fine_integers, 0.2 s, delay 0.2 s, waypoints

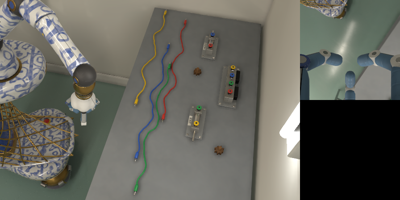R 415 -326 150, -20 7 -98, 86 -47 -20, 28, tips 0 -23 133, 19 11 132, -19 11 132. Base. Camera 584 -1012 1174, 8 57 -82, 99 -13 0
41518,-32586,14962,-25545,-15259,2012,2825,0,-2269,13288,1868,1130,13231,-1871,1126,13232,0,0,0

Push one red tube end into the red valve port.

41524,-32557,14985,-25539,-15275,2013,2882,0,-2230,13280,1896,1143,13263,-1899,1139,13264,2426,245,0
